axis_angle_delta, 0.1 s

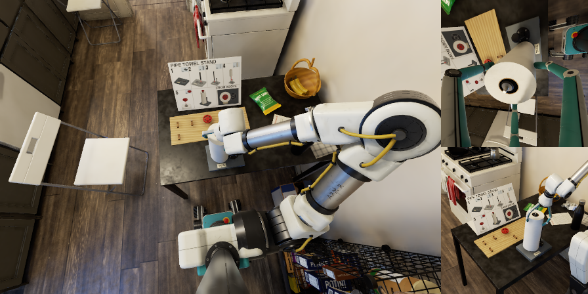R 439 -63 295, 27 9 -96, -73 67 -14, 101, tips 0 -58 199, 48 28 199, -49 29 199. Camera 86 -14 1075, 37 -5 -93, -15 -99 0

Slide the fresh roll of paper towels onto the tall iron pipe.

position: -0.5 0.0 0.3; rotation: 0.77 -0.61 0.17 0.2; gripper: 8.6; thumb: 0.1 1.1 0.0; index: -0.8 -0.6 0.0; middle: 1.1 -1.0 0.0
